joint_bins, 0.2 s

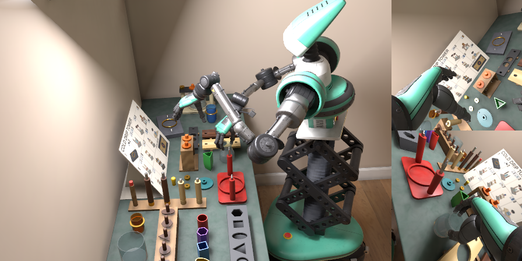R joints 66 3 -80 97 42 -68 29, 377 214 85, 0 0 -100, 49 87 0, 43, tips 15 18 124, 24 76 125, 6 77 125, -10 40 61, -21 40 55. L joints 36 68 4 117 68 -94 24, 471 371 309, 0 0 -100, -100 0 0, 96, tips 15 12 123, 21 -106 124, 4 -106 125, -12 -107 122, -28 -104 102. Torso joints 230. Base. Camera -214 1724 1226, 37 -75 -54, -91 -40 -8

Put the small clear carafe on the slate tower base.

128 128 128 128 128 128 128 75 128 129 128 128 128 128 128 128 128 128 128 127 128 128 127 128 128 128 128 128 128 128 255 128 128 128 128 128 128 128 128 128 128 128 128 128 128 128 128 128 128 128
